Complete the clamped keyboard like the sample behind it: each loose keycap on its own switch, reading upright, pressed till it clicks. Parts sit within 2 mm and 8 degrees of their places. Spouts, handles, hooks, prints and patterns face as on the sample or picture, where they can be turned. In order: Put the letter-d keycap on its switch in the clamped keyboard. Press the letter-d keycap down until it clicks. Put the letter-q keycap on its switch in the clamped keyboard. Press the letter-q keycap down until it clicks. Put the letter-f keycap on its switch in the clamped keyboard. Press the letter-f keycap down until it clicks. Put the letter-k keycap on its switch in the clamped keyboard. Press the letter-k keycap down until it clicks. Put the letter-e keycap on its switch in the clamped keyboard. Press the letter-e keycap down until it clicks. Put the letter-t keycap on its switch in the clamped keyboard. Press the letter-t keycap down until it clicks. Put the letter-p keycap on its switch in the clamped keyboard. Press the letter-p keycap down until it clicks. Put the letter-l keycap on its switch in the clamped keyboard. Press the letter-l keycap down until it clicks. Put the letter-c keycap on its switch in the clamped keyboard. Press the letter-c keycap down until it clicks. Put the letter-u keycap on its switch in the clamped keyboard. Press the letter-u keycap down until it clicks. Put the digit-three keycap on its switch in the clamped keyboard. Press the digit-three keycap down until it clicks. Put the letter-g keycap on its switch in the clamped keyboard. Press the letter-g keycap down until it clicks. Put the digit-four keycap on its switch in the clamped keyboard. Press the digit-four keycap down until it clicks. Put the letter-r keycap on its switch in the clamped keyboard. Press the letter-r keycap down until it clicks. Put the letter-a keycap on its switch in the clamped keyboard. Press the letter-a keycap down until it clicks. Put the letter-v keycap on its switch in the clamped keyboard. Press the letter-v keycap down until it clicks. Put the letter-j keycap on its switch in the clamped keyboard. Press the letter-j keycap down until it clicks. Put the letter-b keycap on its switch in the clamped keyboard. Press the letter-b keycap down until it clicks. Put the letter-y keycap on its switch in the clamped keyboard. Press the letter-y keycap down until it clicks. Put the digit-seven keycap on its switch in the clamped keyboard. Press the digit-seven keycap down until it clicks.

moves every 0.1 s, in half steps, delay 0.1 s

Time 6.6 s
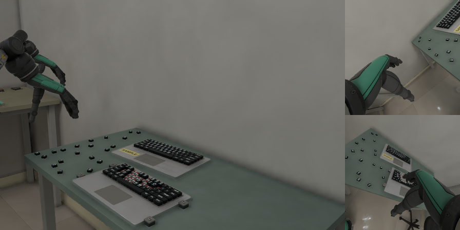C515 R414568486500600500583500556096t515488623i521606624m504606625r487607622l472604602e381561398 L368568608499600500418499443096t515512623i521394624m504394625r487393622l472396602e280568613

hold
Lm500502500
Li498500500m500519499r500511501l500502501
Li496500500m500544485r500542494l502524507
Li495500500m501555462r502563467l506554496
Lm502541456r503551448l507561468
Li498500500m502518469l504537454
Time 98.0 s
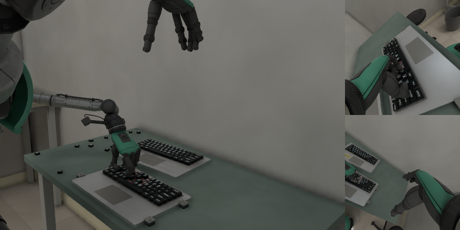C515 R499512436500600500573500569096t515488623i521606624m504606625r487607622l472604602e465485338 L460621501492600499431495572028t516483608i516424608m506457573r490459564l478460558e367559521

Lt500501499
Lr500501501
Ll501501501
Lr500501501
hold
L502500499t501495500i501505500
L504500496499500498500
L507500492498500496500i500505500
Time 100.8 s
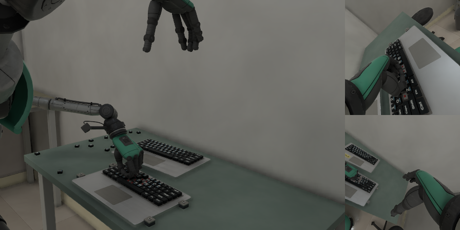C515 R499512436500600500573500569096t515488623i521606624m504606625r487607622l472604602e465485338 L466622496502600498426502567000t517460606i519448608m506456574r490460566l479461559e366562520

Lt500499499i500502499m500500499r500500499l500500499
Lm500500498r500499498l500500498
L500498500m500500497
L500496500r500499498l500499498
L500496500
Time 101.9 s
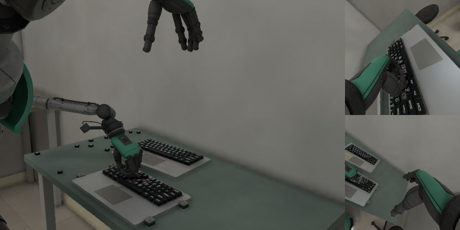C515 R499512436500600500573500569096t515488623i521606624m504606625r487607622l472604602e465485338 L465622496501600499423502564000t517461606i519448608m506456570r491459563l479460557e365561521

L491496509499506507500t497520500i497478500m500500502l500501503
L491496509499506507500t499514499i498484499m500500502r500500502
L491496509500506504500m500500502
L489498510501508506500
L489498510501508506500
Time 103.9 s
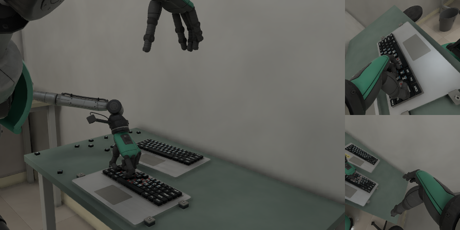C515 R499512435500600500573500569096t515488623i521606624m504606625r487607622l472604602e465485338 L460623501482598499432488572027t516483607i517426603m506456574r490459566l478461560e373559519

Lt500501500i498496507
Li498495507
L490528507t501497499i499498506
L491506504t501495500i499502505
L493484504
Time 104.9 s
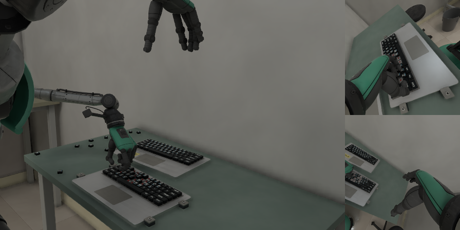C515 R499512436500600500573500569096t515488623i521606624m504606625r487607622l472604602e465486338 L454617504481598499425486565019t516477606i517430608m506456574r490459566l478461560e364556524

L392496562501442493500t501500500i500502499m500500498r500500498l501500498e352470517
L389500564501440493500t500501500i500501500m500501500r500501500l501500500e351464500
L388500562502440495500t500498500i500499500r500500501
L387500560504440494500i500499500m500500501l500500501
L388500562504440496500
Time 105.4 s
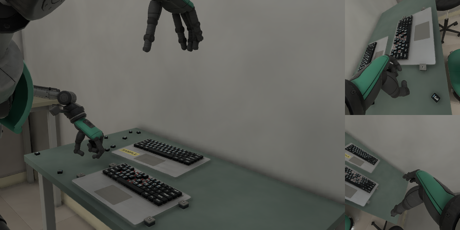C515 R499512436500600500573500569096t515488623i521606624m504606625r487607622l472604602e465485338 L423616522491599493401492513018t517477606i517431608m506457574r490460566l479461560e319545524

L386500563504440496500
L386500563504440496500
L388500562505440497500
L390502561506442499500
L393506559508442498500
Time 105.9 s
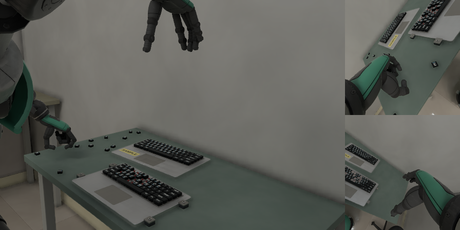C515 R499512436500600500573500569096t515488623i521606624m504606625r487607622l472604602e465485338 L393616539499600496409497458017t517475606i517430607m506456574r490460566l479461560e296528512

L399514557508444498500
L419528544504456500500e477486476
L444538532503468501500
L469536519503482501500
L486528507
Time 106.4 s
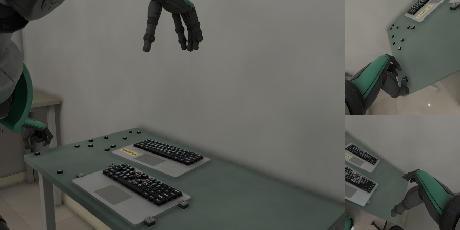C515 R499512436500600500573500569096t515488623i521606624m504606625r487607622l472604602e465485338 L372622550501600501433501426017t517475606i517430607m506456574r490460566l479461560e291524507

L498514501500498500500
hold
L500500500
hold
Lt501498500i500503500
L501504502t501496500i501505500
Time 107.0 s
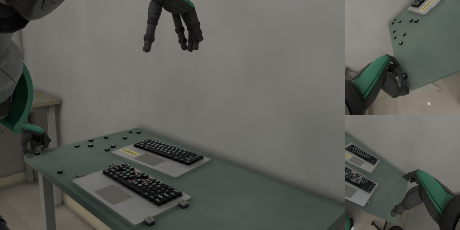C515 R499512436500600500573500569096t515488623i521606624m504606625r487607622l472604602e465485338 L371625551501600501434501425017t517475606i517431607m506456574r490460566l479461560e292525507

L504510503500502500500t501496500
Lt500497500i500505500
L500504500t500498500i500505500
Lt500498500i500505500
Lt500498500i500505500
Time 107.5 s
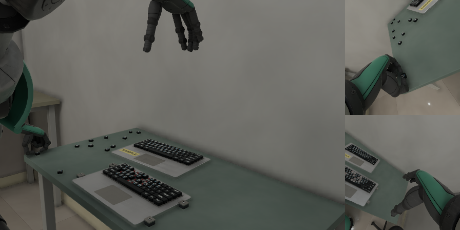C515 R499512436500600500573500569096t515488623i521606624m504606625r487607622l472604602e465485338 L371627551501600501433501426008t517470606i518439608m506456574r490460566l479461560e292526508

Lt500497500i500505500
Lt500497500i500505500
Lt500499500i500501500
Lt500499499i500502499m500500499r500500498l500500499
L500500500m500500497r500500497l500500498
L502488499t501498499i501503499l500500497
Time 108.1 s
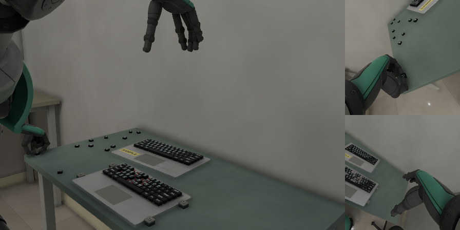C515 R499512436500600500573500569096t515488623i521606624m504606625r487607622l472604602e465485338 L371626551501600501433501426005t517468607i518442608m506456574r490460565l479461559e292526508

L509472496500504500500m500500497r500500497
L530456485503514501500
L555450471500524500500i500504498m500500498l500499499
L583462455500534500500
L602480445500542500500
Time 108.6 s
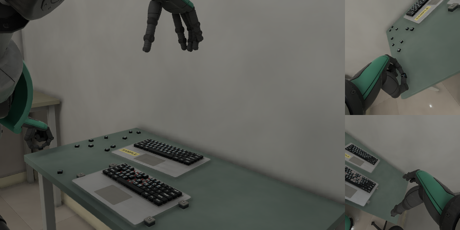C515 R499512436500600500573500569096t515488623i521606624m504606625r487607622l472604602e465485338 L380617547501600501425501434004t518468607i518442609m507456570r490460562l478461556e293525509

L611492441500548500500
L611498441500548500500
L611500441500548500500
L610500439499548498500
L611498441499546498500e584550539
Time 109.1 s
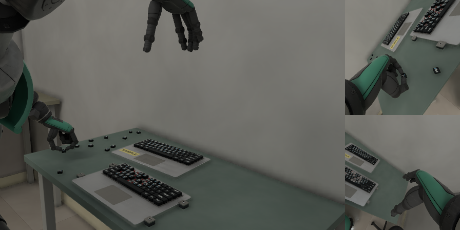C515 R499512436500600500573500569096t515488623i521606624m504606625r487607622l472604602e465485338 L410616531501600501404501473004t518468607i518442609m507456569r490460562l478460556e308540520

L611498441500546500500
L611498441502548499500
L610500439500548500500
L611498441500546500500
L611500441499546498500e621526505
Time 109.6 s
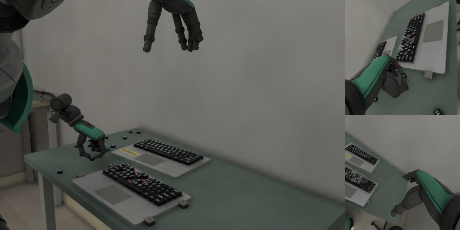C515 R499512436500600500573500569096t515488623i521606624m504606625r487607622l472604602e465485338 L440616515500600500401501517004t518468607i518442609m507456569r490460562l478460556e337552527

L610500439501548497500t499498498
L611498441501548497500
L609498442500546500500
L603502442500542500500
L587508450501536497500
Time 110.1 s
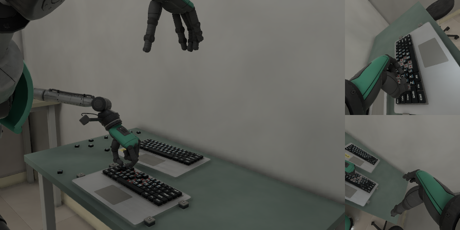C515 R499512436500600500573500569096t515488623i521606624m504606625r487607622l472604602e465485338 L470616499500600499418501557004t518468607i518442609m507456569r490460562l478460556e372557520

L568516462501530497500
L542518477501518497500
L520518490501508497500
L505512497
L500504500500500500500
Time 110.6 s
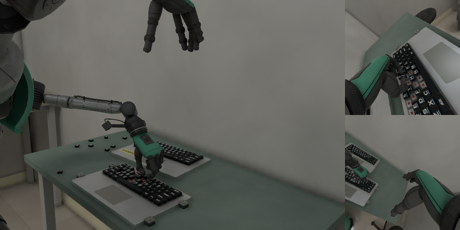C515 R499512436500600500573500569096t515488623i521606624m504606625r487607622l472604602e465485338 L483620491501600499430502572004t518468607i518442609m507456569r490460562l478460556e385559512

hold
hold
L501502502496500504500
L500506500493498508500
L500510500494498505500
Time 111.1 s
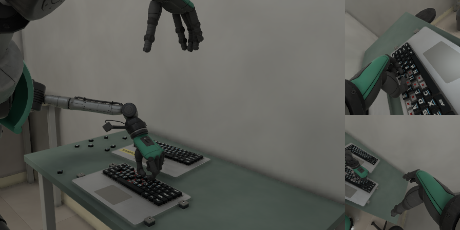C515 R499512436500600500573500569096t515488623i521606624m504606625r487607622l472604602e465485338 L483621491499600497430501571004t518468607i518442609m507456569r490460562l478460556e387559510

L500512500
L500508500
hold
hold
hold
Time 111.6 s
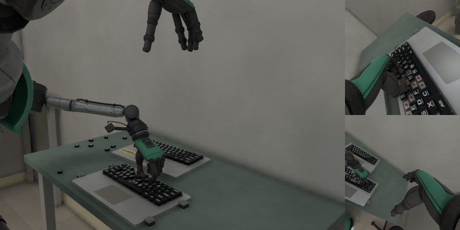C515 R499512436500600500573500569096t515488623i521606624m504606625r487607622l472604602e465485338 L483623491497600495430502571004t518468607i518442608m507456569r490460562l478460556e387560510

L500504500t499499499i500502499
Lt500499500i500500501
Lt500501500i500499500
Lt500502500i500498500
L498498501t500503501i499497500
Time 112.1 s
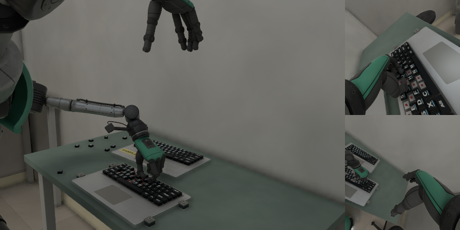C515 R499512436500600500573500569096t515488623i521606624m504606625r487607622l472604602e465485338 L483623491497600495430502571005t518469607i518442608m507456569r490460562l478460556e388560509

L496490502501500502500t500503500i499496501
L489486510503500505500t499508500i498489500m500500502r500500502l500500501e497484513
L481488520505500506500t498511499i498486499l500500502
L477494527506500508500t498511500i499486499m500500504
L478498524506500508500i499492500r500500502l500500502
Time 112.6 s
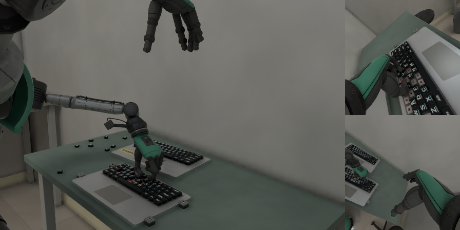C515 R499512436500600500573500569096t515488623i521606624m504606625r487607622l472604602e465486338 L480621494494600497430497571022t516479607i517428608m507456571r490460564l478460557e386557513

L487498513503500505500t499503500
Lt500500499m500500501r500500502
Ll501501501
hold
L498500501501500502500
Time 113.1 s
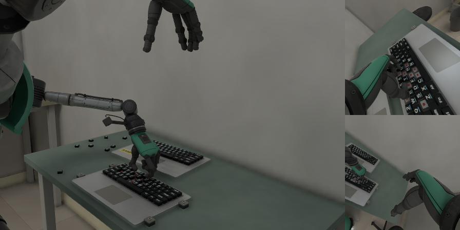C515 R499512436500600500573500569096t515488623i521606624m504606625r487607622l472604602e465486338 L477621497490600499430494571029t516483607i516423608m507457574r490460566l479461560e385557513

L496504502502500513500
L496512504502498521500
L496526502
L496538502
L494536505
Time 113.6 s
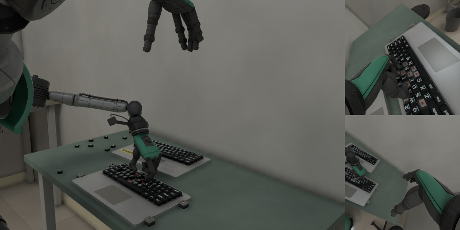C515 R499512435500600500573500569096t515488623i521606624m504606625r487607622l472604602e465485338 L477623497482598499430488570027t516483607i517426604m507457574r490460566l479461560e390556510

L490532507503500505500i499496504
Li498495506
hold
L492526506t501498500i499498506
L493506504t501495500i500502505
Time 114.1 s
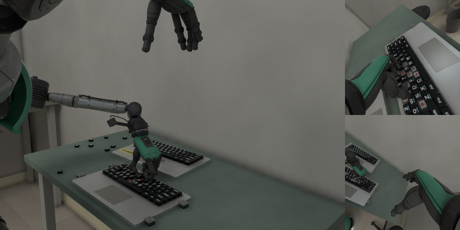C515 R499512435500600500573500569096t515488623i521606624m504606625r487607622l472604602e465486338 L477623497482598498430489570027t516483607i517425604m507457574r490460566l479461560e390557510

L495482503t501495500
L490476503504492504500t500496500i500504502
L482472504503482501500i500505500e465484533
L460476509503462496500e428486553
L441480511502442495500t500499500e395488563
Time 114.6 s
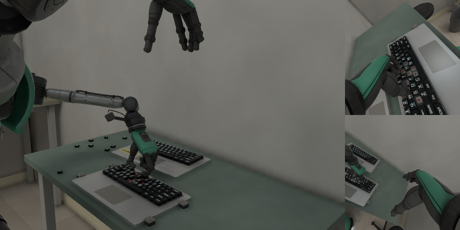C515 R499512436500600500573500569096t515488623i521606624m504606625r487607622l472604602e465486338 L473618498481598498420486559019t516477607i517430608m507457574r490460566l479461560e381554517

L423490516501426493500t500501500
L415496517501416493500t500500499i500502499m500500499r500500498l500499499
L411498515502414495500t501499500i500499500m500500501r499500500l500499500
L410498513502412495500i500501500m499500500
L412498512504412496500i500499500m500500501r500500501l500500501
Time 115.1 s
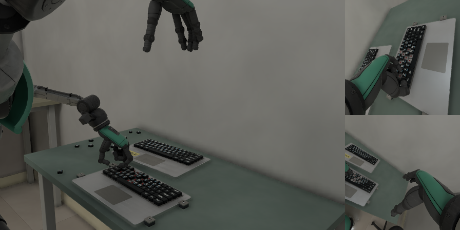C515 R499512436500600500573500569096t515488623i521606624m504606625r487607622l472604602e465486338 L450616502493599491401492488018t517476606i517431607m506457574r490460566l479460559e349551528

L413498514505412497500
L415498517508410498500
L415500517508410498500
L414500516507410501500e480514492
L415502517506410504500e495514494
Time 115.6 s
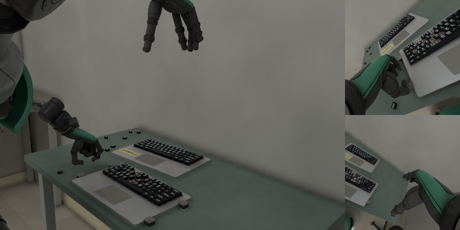C515 R499512436500600500573500569096t515488623i521606624m504606625r487607622l472604602e465486338 L427616507502600495442497419018t517476607i517430607m507457574r490460566l479461560e334555526

L417506517507412505500
L420514515507418505500
L433528513505430506500
L449542510504446507500
L470540506503468505500
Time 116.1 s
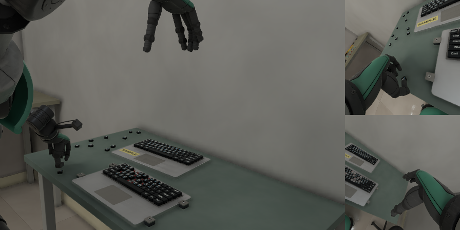C515 R499512436500600500573500569096t515488623i521606624m504606625r487607622l472604602e465485338 L408621511501600501506501400018t517476607i517430607m507457574r490460566l479461560e334561523

L487528502502486504500
L497514499
hold
hold
hold
L500506500t500495500i500504501
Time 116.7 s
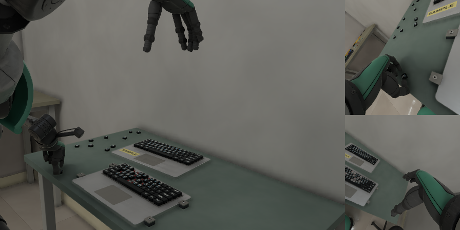C515 R499512436500600500573500569096t515488623i521606624m504606625r487607622l472604602e465485338 L406625511499600502512502401018t517476607i517430607m507457574r490460566l479461560e334563522

L499510503
L499508503i500505500
Lt500498500i501506500
hold
Lt500498500i501505500
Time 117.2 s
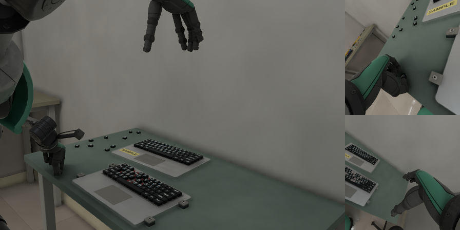C515 R499512436500600500573500569096t515488623i521606624m504606625r487607622l472604602e465485338 L406627511499600502512502401009t517471607i518438608m507457574r490460566l479461560e334564522

L500500500t500497500i500505500
Li500505500
Lt500497500i500505500
Lt500499499i500502499m500500499r500500499l500500499
L500498500m500500497r500500498l500500498
